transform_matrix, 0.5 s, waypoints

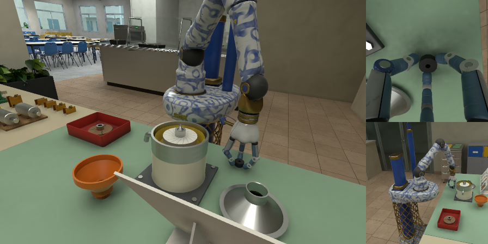R 328 316 19, 1 0 -100, -59 81 0, 33, tips 0 -23 147, 22 13 147, -22 13 147. Base. Camera 893 372 400, -82 -39 -42, -45 89 4
matrix: -0.808 -0.589 0.006 0.328 -0.589 0.808 0.004 0.316 -0.007 -0.001 -1.000 0.019; gripper: 0.033; thumb: 0.000 -0.023 0.147; index: 0.022 0.013 0.147; middle: -0.022 0.013 0.147
base: 0.000 0.000 0.000

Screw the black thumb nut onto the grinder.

matrix: -0.808 -0.588 0.008 0.328 -0.588 0.809 0.004 0.317 -0.009 -0.001 -1.000 0.017; gripper: 0.011; thumb: 0.000 -0.004 0.139; index: -0.001 0.000 0.135; middle: 0.001 0.000 0.135
